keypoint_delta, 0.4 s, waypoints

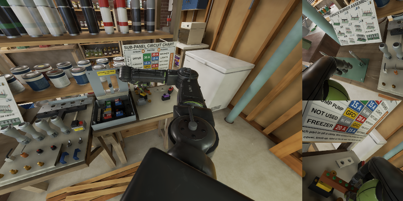R -47 392 590, 14 98 17, 61 -21 77, 2, tips 15 35 124, 16 59 125, 7 45 62, -11 43 55, -22 42 50. L -550 211 59, 0 100 0, 88 0 -48, 96, tips 15 12 123, 21 -106 124, 4 -106 125, -13 -107 122, -28 -104 102. Base. Head -61 40. Camera 1356, 0 64 77, 100 0 0

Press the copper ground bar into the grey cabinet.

R401512417511500489514502473t502514495i502487496m500500500r500499500l500500500 L500500500500500500501499500 B500500500
